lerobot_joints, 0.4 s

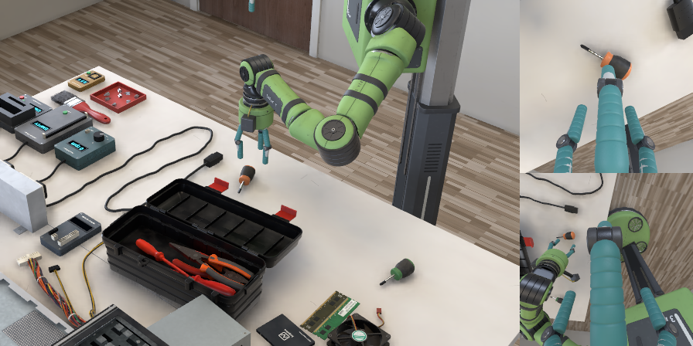R joints 118 18 -83 98 -61 101 -96, 384 -12 1142, 0 0 -100, 0 -100 0, 102. L joints 42 47 -54 122 62 -103 97, 382 191 833, -1 0 -100, 57 -82 -1, 61. Torso joints 708. Camera 549 1862 1960, -9 -81 -58, -100 9 2
{"right_j1.pos": 117.7, "right_j2.pos": 17.9, "right_j3.pos": -83.2, "right_j4.pos": 97.5, "right_j5.pos": -61.4, "right_j6.pos": 100.7, "right_j7.pos": -96.1, "right_grip.pos": 100, "left_j1.pos": 42.0, "left_j2.pos": 47.4, "left_j3.pos": -54.3, "left_j4.pos": 122.4, "left_j5.pos": 62.4, "left_j6.pos": -103.3, "left_j7.pos": 96.7, "left_grip.pos": 60, "t1.pos": 707.6}

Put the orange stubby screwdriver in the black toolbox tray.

{"right_j1.pos": 117.7, "right_j2.pos": 18.0, "right_j3.pos": -83.2, "right_j4.pos": 97.6, "right_j5.pos": -61.4, "right_j6.pos": 100.7, "right_j7.pos": -96.1, "right_grip.pos": 100, "left_j1.pos": 43.0, "left_j2.pos": 43.6, "left_j3.pos": -55.5, "left_j4.pos": 118.6, "left_j5.pos": 60.5, "left_j6.pos": -103.1, "left_j7.pos": 99.7, "left_grip.pos": 60, "t1.pos": 707.5}
